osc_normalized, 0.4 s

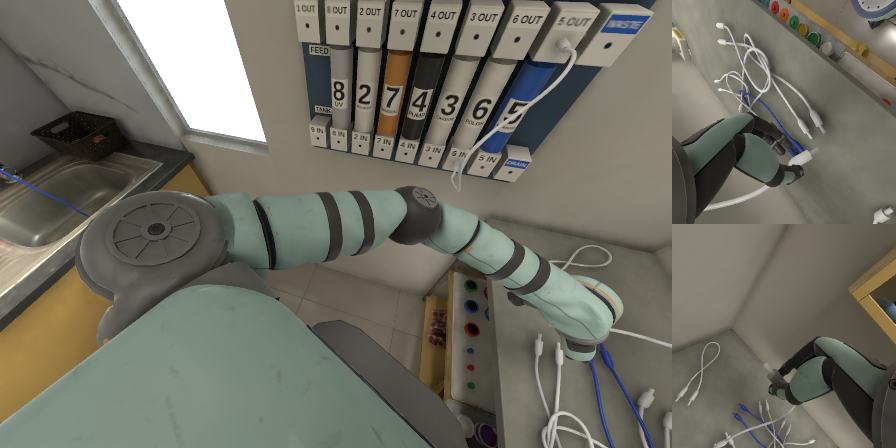R 561 -255 1330, 6 4 -100, 47 -88 -1, 2, tips 12 29 104, 14 50 106, 6 38 53. L 448 -251 968, 75 -19 -63, 57 68 47, 25, tips 13 -20 105, 18 -58 105, 3 -58 105. Base. Head 40 52. Camera 65 46 1486, 45 40 -80, 64 -77 -2

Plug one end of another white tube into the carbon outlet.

[0.002, 0.003, 0.000, 0.000, 0.000, 0.000, 1.00, 0.000, 0.000, 0.000, 0.000, 0.000, 0.000, 0.000, 0.000, 0.000, -0.022, -0.018, 0.039, 0.123, 0.105, 0.083, 0.36, 0.000, 0.000, 0.000, 0.000, 0.000, 0.000, 0.000, 0.000, 0.000, 0.000, 0.000, 0.000, 0.000, 0.000]
